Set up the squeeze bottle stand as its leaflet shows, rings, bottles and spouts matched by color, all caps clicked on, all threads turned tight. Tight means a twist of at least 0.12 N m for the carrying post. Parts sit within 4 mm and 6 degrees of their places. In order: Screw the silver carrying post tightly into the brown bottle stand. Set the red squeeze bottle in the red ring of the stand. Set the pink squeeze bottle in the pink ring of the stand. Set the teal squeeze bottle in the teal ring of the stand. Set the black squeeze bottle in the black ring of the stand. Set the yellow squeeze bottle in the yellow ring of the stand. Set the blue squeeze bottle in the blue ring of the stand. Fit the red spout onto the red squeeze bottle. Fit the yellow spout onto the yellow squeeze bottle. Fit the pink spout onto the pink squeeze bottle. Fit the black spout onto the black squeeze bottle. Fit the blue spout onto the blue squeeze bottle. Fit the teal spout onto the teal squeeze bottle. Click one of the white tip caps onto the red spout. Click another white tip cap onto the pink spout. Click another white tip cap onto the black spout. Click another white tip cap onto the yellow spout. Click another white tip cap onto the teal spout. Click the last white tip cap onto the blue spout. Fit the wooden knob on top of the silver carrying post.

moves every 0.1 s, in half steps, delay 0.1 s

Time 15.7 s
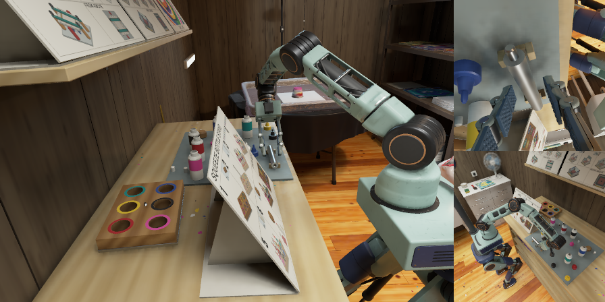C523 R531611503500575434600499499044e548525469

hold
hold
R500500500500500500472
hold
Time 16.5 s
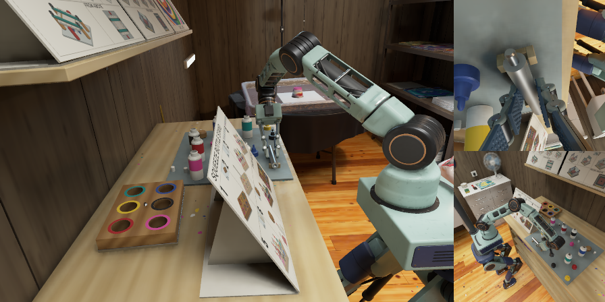C523 R531613502500576435600500499021e547525469

hold
hold
R500488500
R497472500501500502500e497490490
R486448495507498502500e498472474
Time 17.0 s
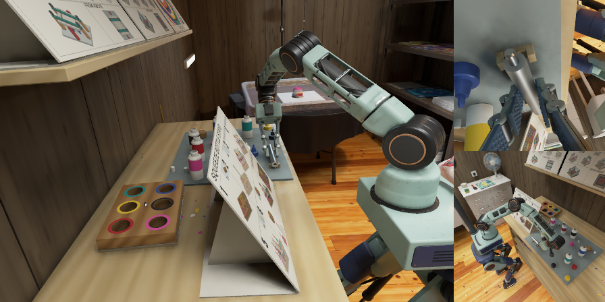C523 R531611502500576435600500499021e548524469

R473430488510494503500
R457422479517492502500
R439422475522490506500
R428428471528490507500
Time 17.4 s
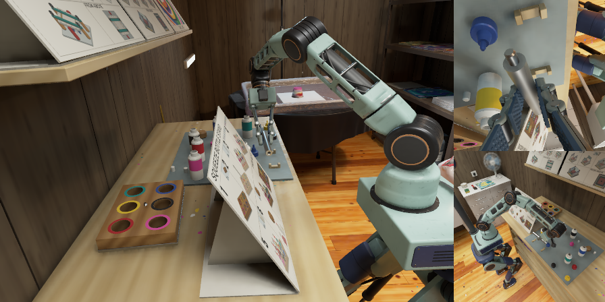C523 R523596498500582443600502503021e548516460

R421436471530490507500
R416450471532488509500
R411464474532488509500
R409476475533490510500
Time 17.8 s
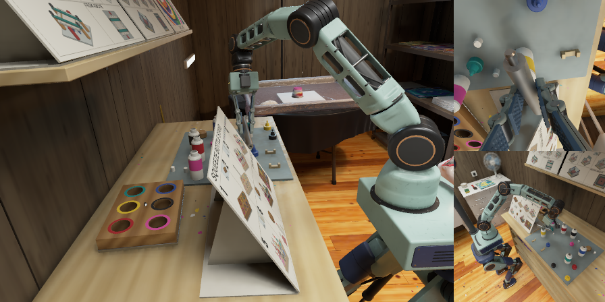C523 R505583492499593464599506513021e548505443

R410484477534490509500
R411486474534490509500
R409490468534490509500
R411492457534490509500e495492429
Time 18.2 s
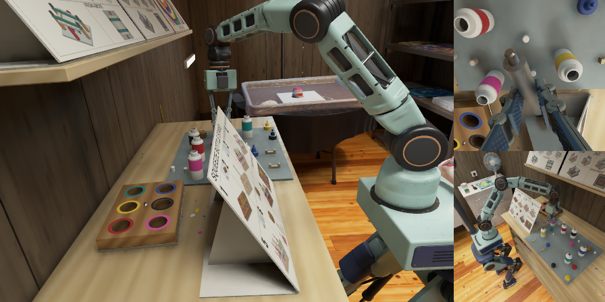C523 R485580486495599489597508523021e547501430

R415492446533488510500e497492425
R423494433533488510500
R428498424533488510500
R433502417533488510500
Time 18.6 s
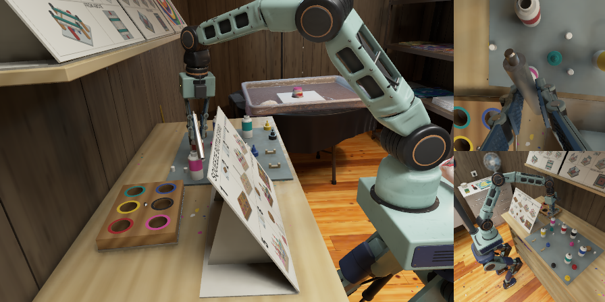C523 R467579473487598514594508533021e546499414

R439504415531488512500
R445506413532488513500
R449506415532488513500
R450506413532486513500
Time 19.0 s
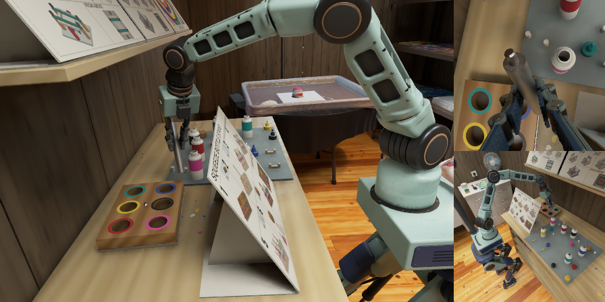C523 R454580454476590536590507543021e549499397

R449508411532486513500
R450508413532488513500
R452508416530488513500
R460506430526490511500
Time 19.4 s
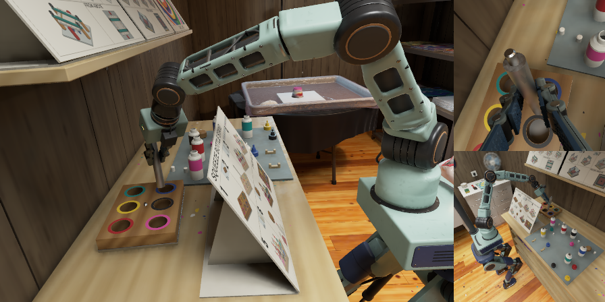C523 R443582435463576553585503553021e550505377

R468504444520492510500
R477504462513494508500
R487502480508496504500
R496500491
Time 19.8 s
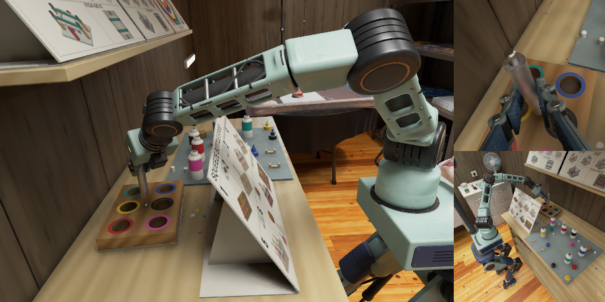C523 R437583424456566561581501558021e550514364

hold
R500500500500500500500
hold
hold
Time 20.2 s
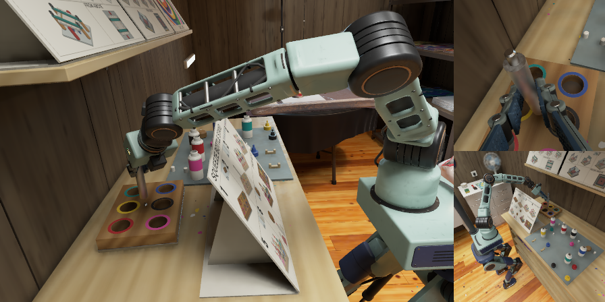C523 R436583423455565561581501558021e551515363

R500508500
R500518500502500499500
R500522500
R500518500
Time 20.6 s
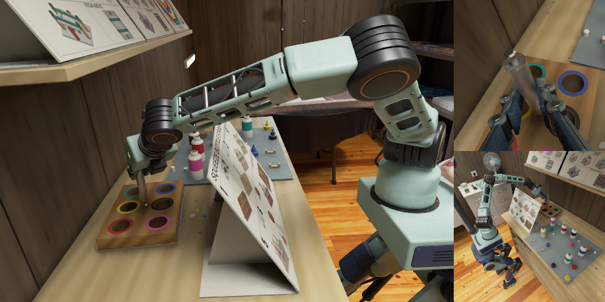C523 R436586423455565562581500558021e550516362

R500514500
R500510500
R502508499
R501508502
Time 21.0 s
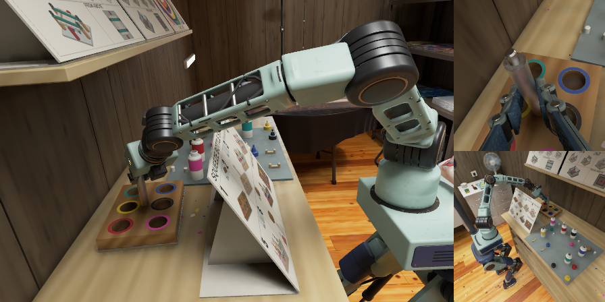C523 R436588423455565562581500559021e549518361

R501510502
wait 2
R501504502
R501500502502500499510
R500500500502500499505
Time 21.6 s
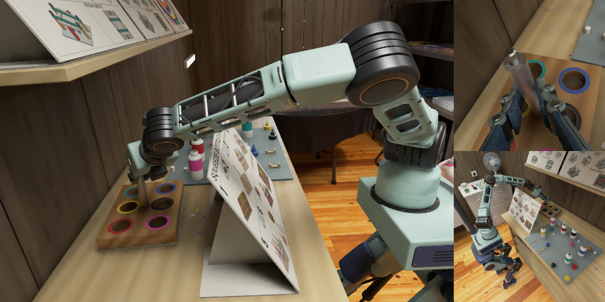C523 R436588423455565562581500559021e549518361

hold
hold
R500500500
R504500502
R504500509
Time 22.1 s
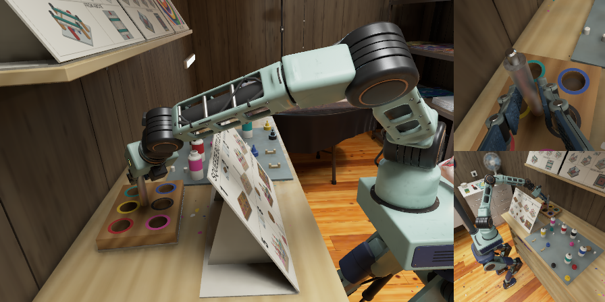C523 R436588423455564562581499559026e549518361

R489498526
R475498546
R467500557
R467500552
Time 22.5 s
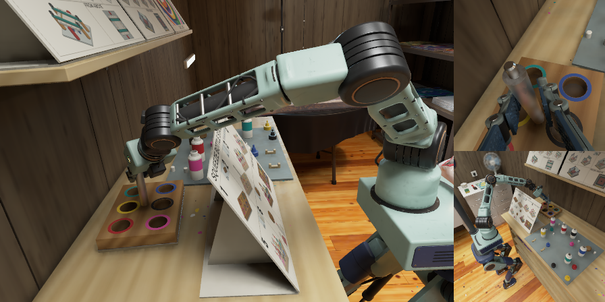C523 R433588428455565562581500559026e546518364

R473500530
R483500500
R503500470
R524500455
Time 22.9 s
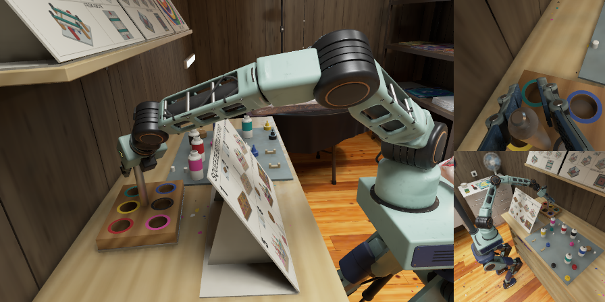C523 R428588434456565562581499558026e541520368

R535498449
R535498449
R520500467
R506500485
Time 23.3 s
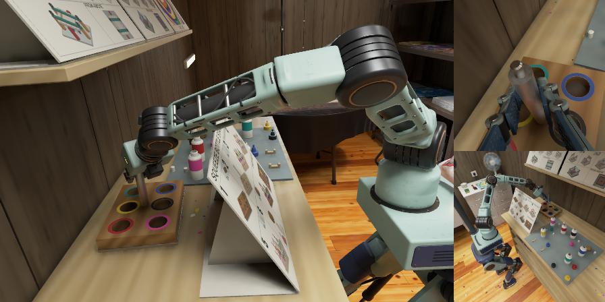C523 R434588424455564562581499559026e547519362

hold
hold
R507500502
R512500513
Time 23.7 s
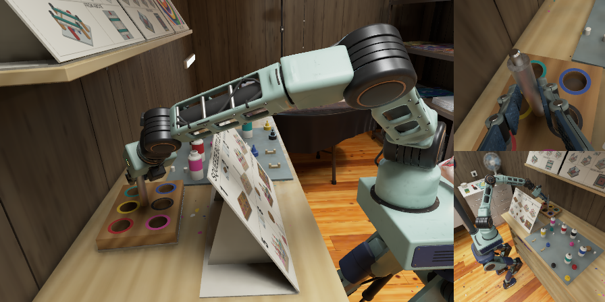C523 R435588423456564562581499559026e548519361

R498500531
R477500547
R468500561
R467500557
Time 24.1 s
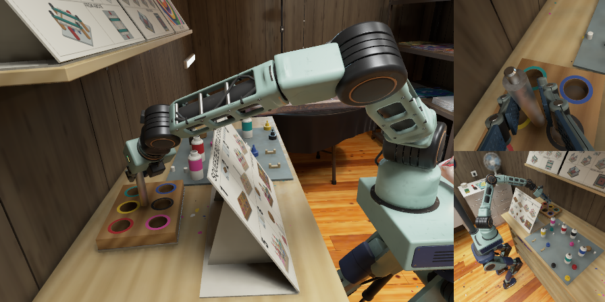C523 R433588429455565562581500559026e547518363

R473500530
R478500501
R500498470
R524500455
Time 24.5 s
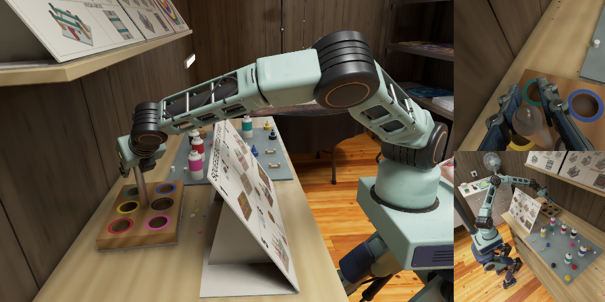C523 R428588433456565562581499558026e540520368

R534500445
R533498448
R528500471
R521500502
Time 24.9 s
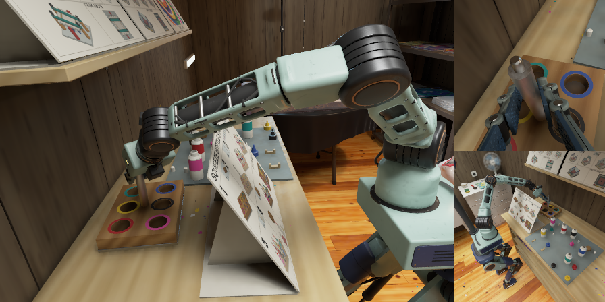C523 R435588424455564562581499559026e547519362

R500500530
R477498547
R469500558
R469500555
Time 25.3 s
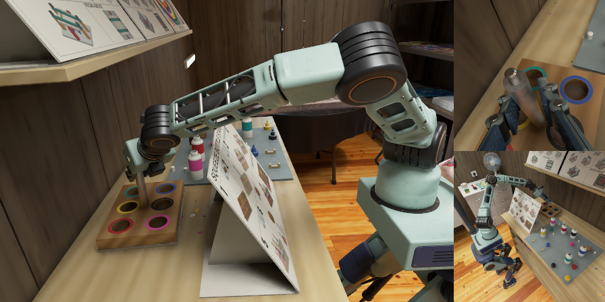C523 R433588429455565562581500559026e547518364

R473500530
R478500501
R498500471
R524500455
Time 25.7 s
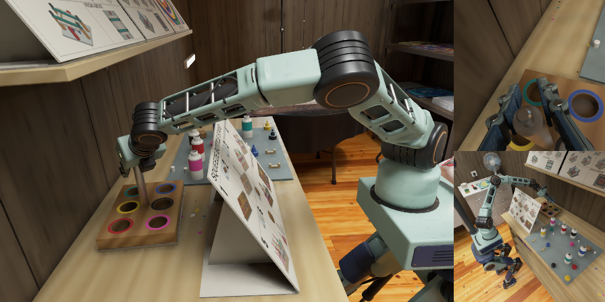C523 R428588433456565562581499558026e540520368

R534500445
R533498448
R530500470
R521500502
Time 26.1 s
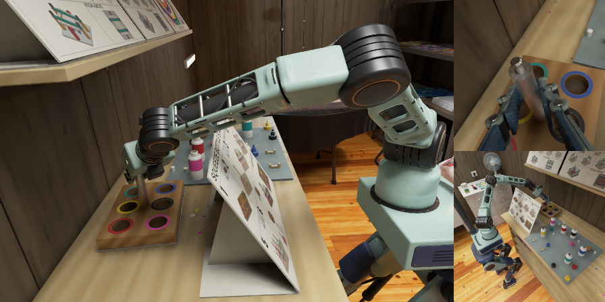C523 R435588424455564562581499559026e547519362

R500500530
R477498547
R469500558
R467500557
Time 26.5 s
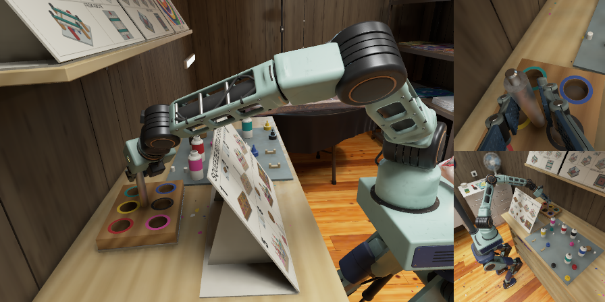C523 R433588429455564562581500559026e547518364

R472500529
R480500500
R500500470
R524500455
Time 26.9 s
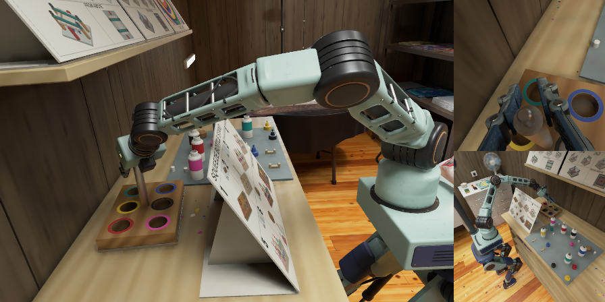C523 R428588433456565562581499558026e541520368

R534500445e537496460
R533500448
R528500471
R521498502
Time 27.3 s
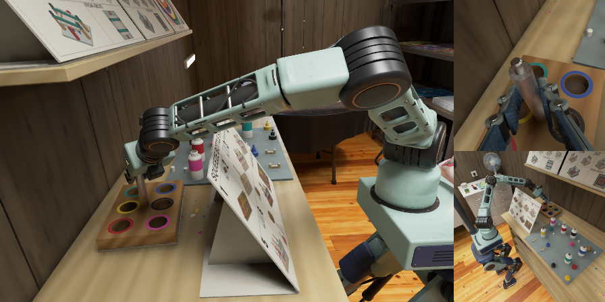C523 R435588424455564562581499559026e547519361

R500498530
R477500547
R469500558
R468500554
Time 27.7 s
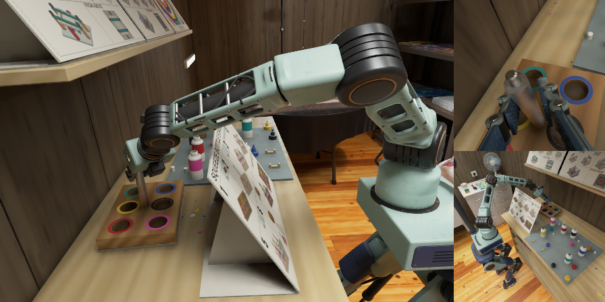C523 R433588429455564562581500559026e547518363

R471500532
R480500500
R500500470
R524500455
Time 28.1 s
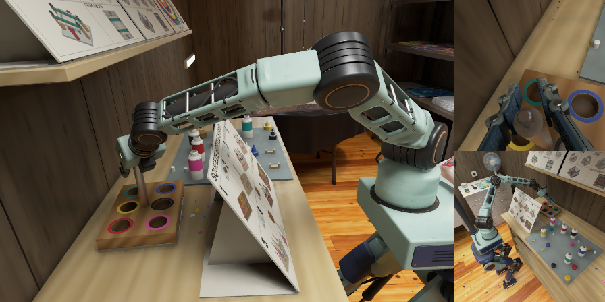C523 R428588433456565562581499558026e540521368

R534500445
R534500445
R525500466
R514500489
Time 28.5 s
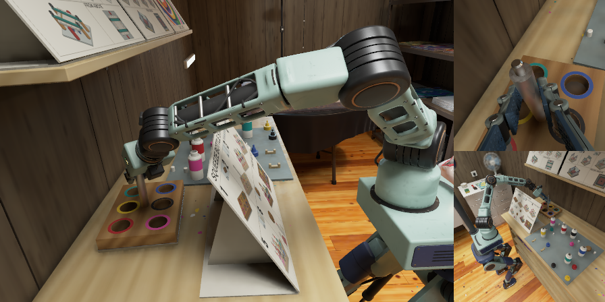C523 R435588424455564562581499559026e547519362

R507500500
hold
hold
hold
R500500500500500500490
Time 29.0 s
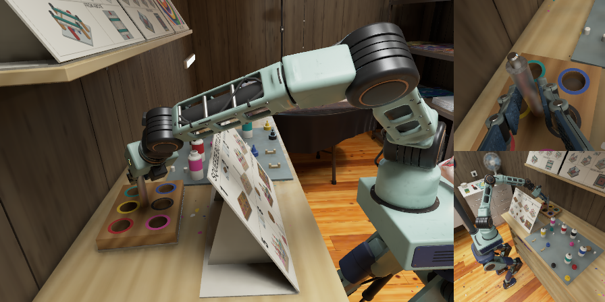C523 R436588423455564562581499559026e549518360

hold
hold
hold
hold
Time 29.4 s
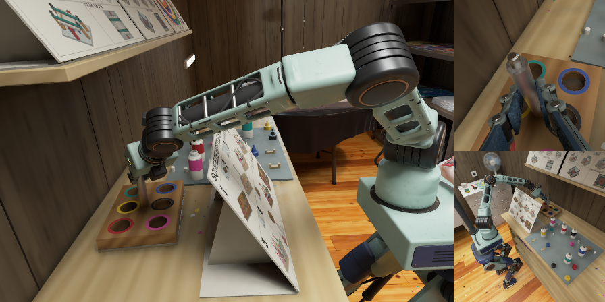C523 R436588423455564562581499559021e549518361

R501500502500500500494
R501500502500504500500
R500500500500512500500
R500500500500518500500
R500500500500518500500
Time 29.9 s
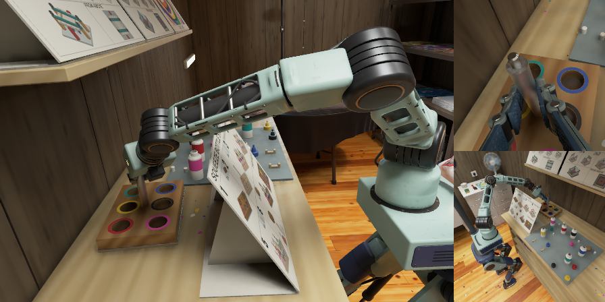C523 R436588423459565564584499554021e548520360

R500500500501516502500
R500500500501516502500
R502500499500512500500
hold
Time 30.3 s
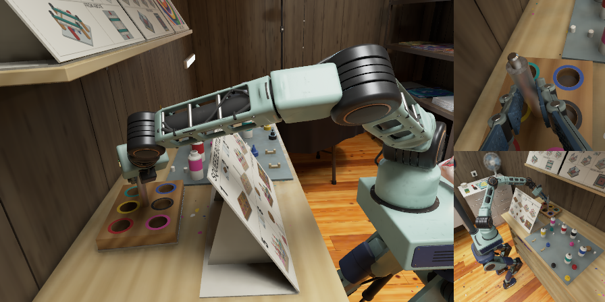C523 R435588423466564569589499545021e544525360

hold
R500500500500510500500
R500500500500516500500
hold
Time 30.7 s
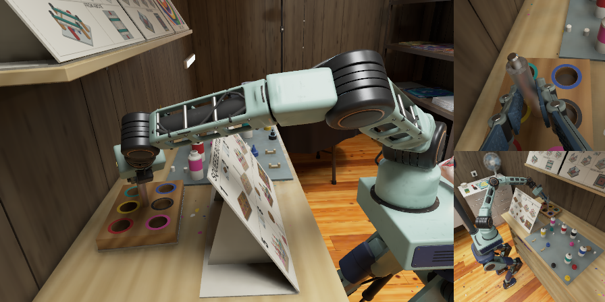C523 R435588423470564570592499540021e542526360

hold
R502500499500502500500
hold
hold
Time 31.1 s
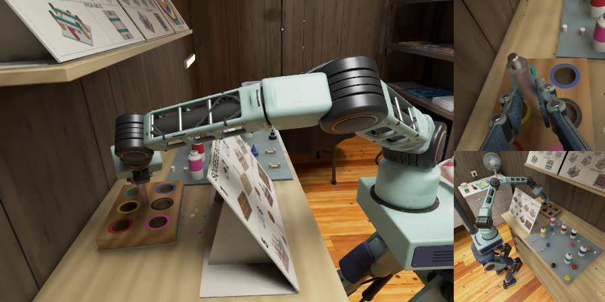C523 R435588423472564571593499537021e541528360

R502500499500500500490
hold
hold
R502500499500502500500
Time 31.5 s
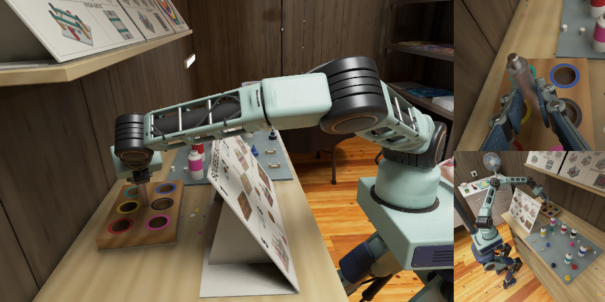C523 R435588423472564571593499537021e541528360

R502500499500504500500
R502500499500506500500
hold
R502500499500504500500
